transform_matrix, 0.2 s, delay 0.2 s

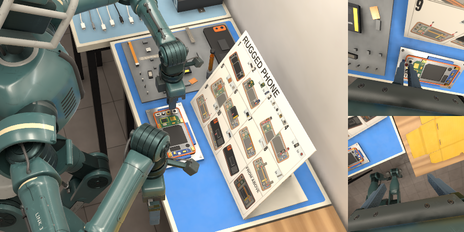R 300 -328 253, 0 0 -100, 0 -100 0, 110. L 409 89 52, 0 0 -100, 16 -99 0, 11. Base. Camera 233 -949 1360, 11 60 -79, 99 -14 2
right matrix: 1.000 0.000 0.000 0.300 0.000 -1.000 0.000 -0.328 0.000 0.000 -1.000 0.253; gripper: 0.110
left matrix: 0.988 0.155 0.001 0.409 0.155 -0.988 -0.001 0.089 0.001 0.002 -1.000 0.052; gripper: 0.011
base: 0.000 0.000 0.000

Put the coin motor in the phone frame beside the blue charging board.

left matrix: 0.988 0.155 0.001 0.428 0.155 -0.988 -0.001 -0.012 0.001 0.002 -1.000 0.052; gripper: 0.008
